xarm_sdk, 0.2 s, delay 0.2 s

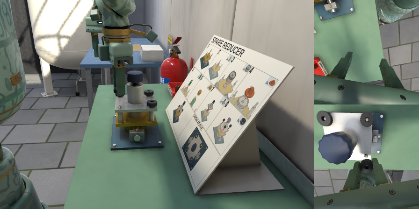R 405 -33 1011, 0 0 -100, 24 -97 0, 25. L 359 223 1049, 1 0 -100, -90 44 -1, 60. Base. Camera 420 -661 1225, 12 92 -38, 99 -13 2
right.set_servo_cartesian([405.4, -33.1, 1011.3, 179.8, 0.1, 14.2])
right.set_gripper_position(194)
left.set_servo_cartesian([358.9, 223.0, 1049.2, -179.6, 0.3, -116.2])
left.set_gripper_position(461)
base.move(0.0, 0.0, 0.0)

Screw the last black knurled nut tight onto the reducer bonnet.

right.set_servo_cartesian([405.7, -31.8, 993.7, 179.8, 0.2, 38.0])
right.set_gripper_position(0)
left.set_servo_cartesian([358.8, 222.9, 1049.1, -179.6, 0.3, -116.3])
base.move(0.0, -0.1, 0.0)
